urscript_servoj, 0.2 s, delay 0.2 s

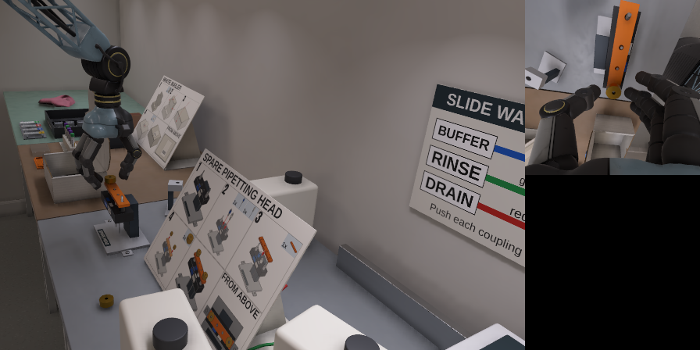R joints 31 40 47 106 -38 51 -162, 696 39 156, -1 -1 -100, -96 -28 1, 41, tips 0 -33 176, 30 47 178, 0 31 178, -30 46 178. Torso joints 477. Camera 636 -1048 592, 38 85 -37, 92 -37 8
servoj([0.5447, 0.7011, 0.8222, 1.8546, -0.6609, 0.8903, -2.8228])
rq_move(186)
set_thumb([0.000, -0.033, 0.176])
set_index([0.030, 0.047, 0.178])
set_middle([0.000, 0.031, 0.178])
set_ring([-0.030, 0.046, 0.178])
set_torso([0.477])

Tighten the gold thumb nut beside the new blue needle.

servoj([0.5442, 0.7006, 0.8209, 1.8550, -0.6589, 0.8888, -2.8175])
rq_move(233)
set_thumb([0.000, -0.021, 0.176])
set_index([0.030, 0.046, 0.178])
set_middle([0.000, 0.014, 0.174])
